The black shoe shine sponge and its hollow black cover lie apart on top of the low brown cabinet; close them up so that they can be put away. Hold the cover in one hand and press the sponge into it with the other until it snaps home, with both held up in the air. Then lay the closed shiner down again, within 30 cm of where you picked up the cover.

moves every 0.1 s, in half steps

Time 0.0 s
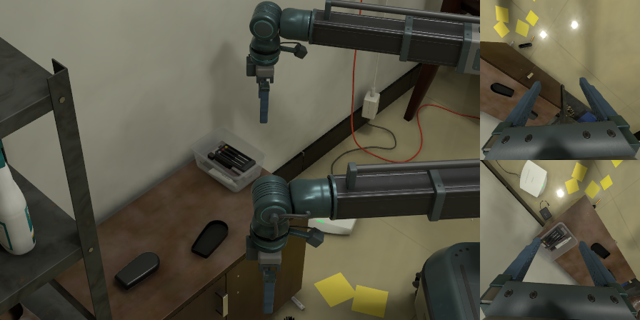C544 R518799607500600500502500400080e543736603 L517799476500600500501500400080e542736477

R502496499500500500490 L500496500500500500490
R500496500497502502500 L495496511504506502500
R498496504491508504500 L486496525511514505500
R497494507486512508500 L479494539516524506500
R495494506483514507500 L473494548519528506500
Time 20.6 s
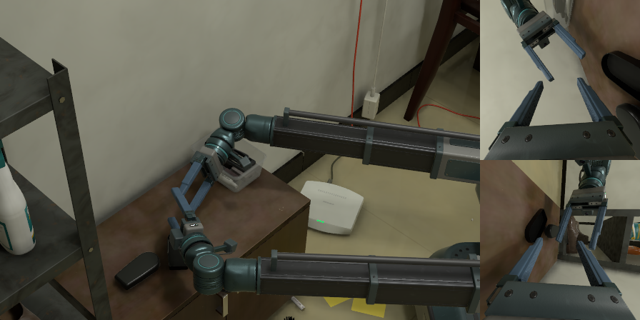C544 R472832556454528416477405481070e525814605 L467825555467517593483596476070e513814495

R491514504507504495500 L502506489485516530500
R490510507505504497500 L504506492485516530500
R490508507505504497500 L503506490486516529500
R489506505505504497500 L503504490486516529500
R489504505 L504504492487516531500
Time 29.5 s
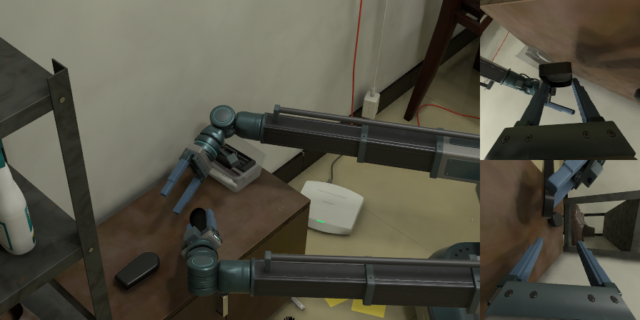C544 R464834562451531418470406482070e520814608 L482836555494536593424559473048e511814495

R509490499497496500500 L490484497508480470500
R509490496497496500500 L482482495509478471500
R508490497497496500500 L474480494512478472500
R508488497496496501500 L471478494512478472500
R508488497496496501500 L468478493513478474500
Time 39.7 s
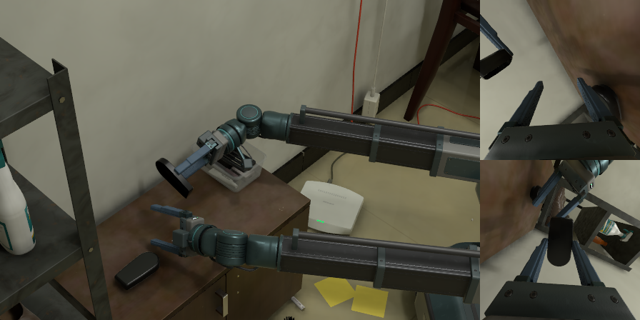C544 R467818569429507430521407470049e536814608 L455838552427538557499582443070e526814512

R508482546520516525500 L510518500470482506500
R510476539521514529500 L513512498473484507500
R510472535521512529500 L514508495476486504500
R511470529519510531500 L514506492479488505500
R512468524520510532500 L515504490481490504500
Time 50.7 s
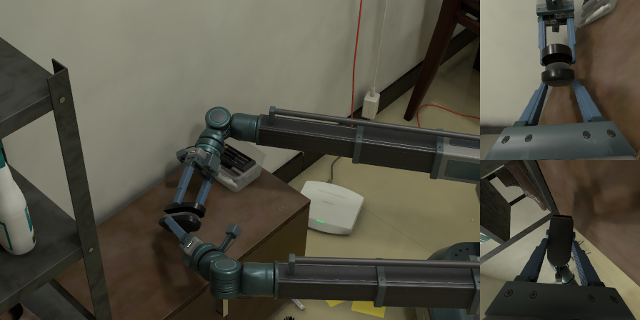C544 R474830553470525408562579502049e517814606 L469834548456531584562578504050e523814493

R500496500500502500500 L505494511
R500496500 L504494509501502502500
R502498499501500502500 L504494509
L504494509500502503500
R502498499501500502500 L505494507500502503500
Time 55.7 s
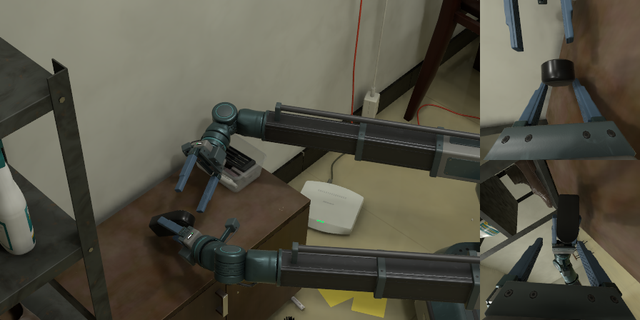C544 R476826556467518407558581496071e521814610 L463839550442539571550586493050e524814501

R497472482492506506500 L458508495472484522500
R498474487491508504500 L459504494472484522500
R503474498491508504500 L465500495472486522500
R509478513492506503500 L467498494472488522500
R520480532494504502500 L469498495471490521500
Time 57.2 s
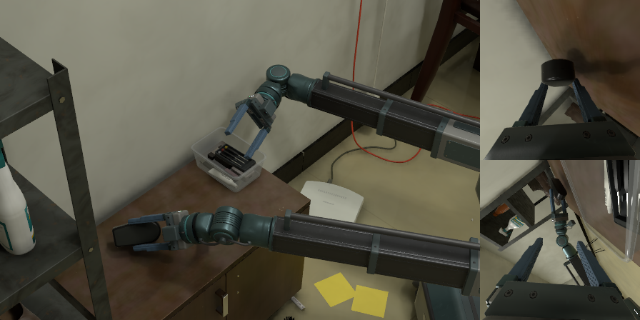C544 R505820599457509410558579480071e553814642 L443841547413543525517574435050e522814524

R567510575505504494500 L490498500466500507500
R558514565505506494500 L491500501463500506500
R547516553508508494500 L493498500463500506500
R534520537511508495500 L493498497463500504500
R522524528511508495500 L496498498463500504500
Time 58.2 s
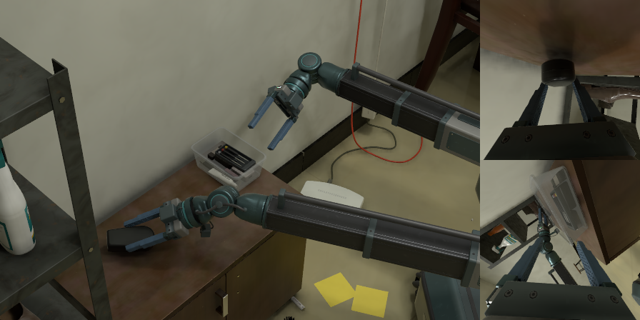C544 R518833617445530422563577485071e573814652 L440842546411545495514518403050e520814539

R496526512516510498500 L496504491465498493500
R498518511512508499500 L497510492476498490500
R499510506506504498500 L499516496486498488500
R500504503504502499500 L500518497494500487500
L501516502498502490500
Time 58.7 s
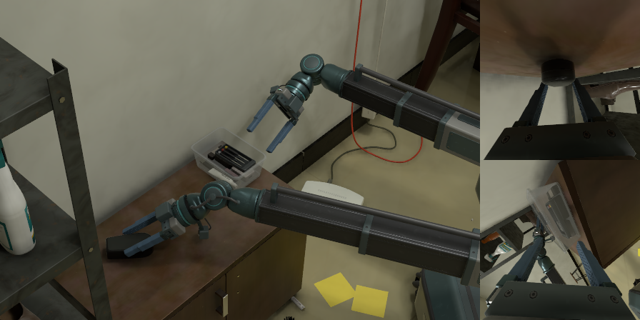C544 R517837619442537427563577489071e574814651 L439846544415551487515500401050e516814544

L501508502500500493500
R502496499
hold
hold
L502498499500502500519
hold
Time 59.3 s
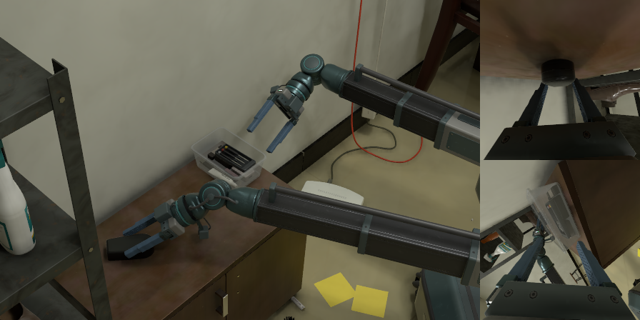C544 R517837619442537427563577489071e574814651 L439847545416553487515500401050e515814544

hold
hold
hold
L500496500
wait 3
L503480498499498508500
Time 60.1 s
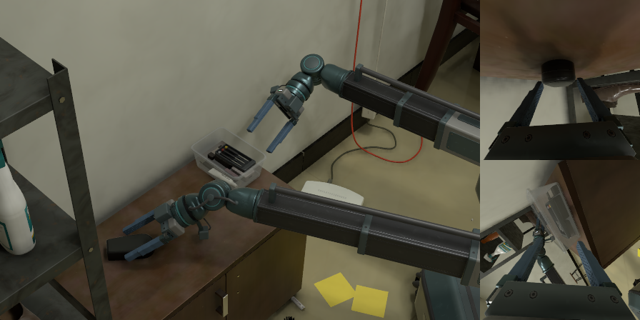C544 R517837619442537427563577489071e574814651 L439848545416553487515500401069e515814544

L505462497498498518500
L513446498496498525500
L522438499494498529500
L532432504495500531500
L541430506496500532500
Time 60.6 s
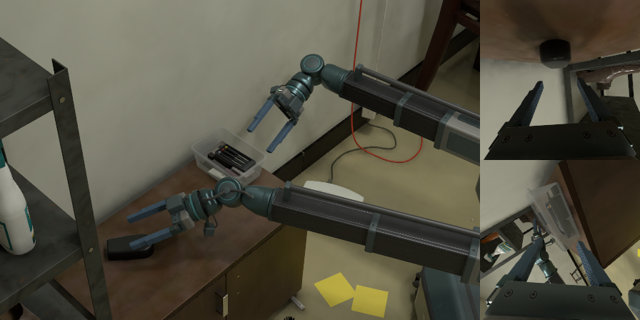C544 R517837619442537427563577489071e574814651 L444835545407534484517499401069e525814545

L543436509496502530500
L539448510496502522500
L523468506498502514500
hold
hold
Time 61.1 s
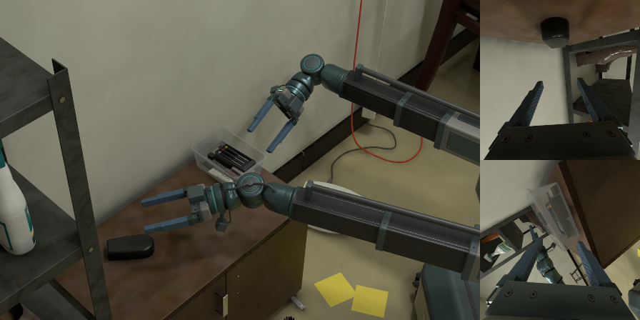C544 R517837619442537427563577489071e574814651 L451825547403518485515499401069e535814546

hold
hold
L502496499
hold
hold
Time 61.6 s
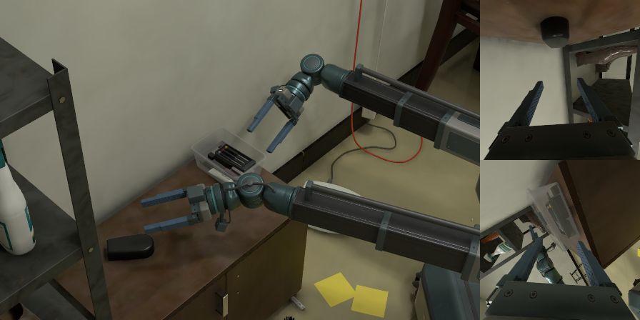C544 R517837619442537427563577489071e574814651 L451825546403518485515499401069e535814546

hold
hold
hold
hold
hold
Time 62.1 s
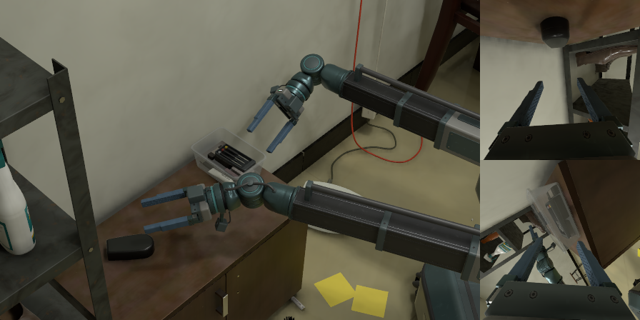C544 R517837619442537427563577489071e574814651 L451825546403518485515499401069e535814546

done
